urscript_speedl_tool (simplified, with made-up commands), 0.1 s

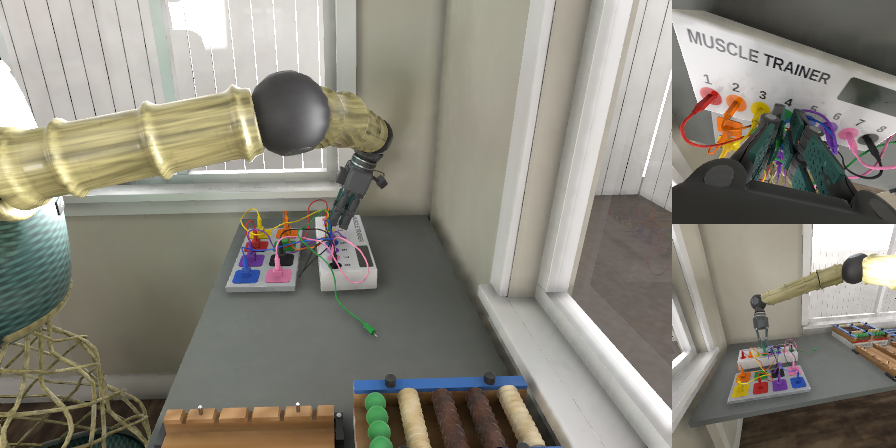R 2 470 1074, -38 92 -3, 7 0 -100, 11. Camera 574, -1 41 91, 100 2 0

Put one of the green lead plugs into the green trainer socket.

speedl(in_tool([0.009, -0.001, 0.019, 0.00, 0.00, 0.00]), a=5)
rq_move(255)
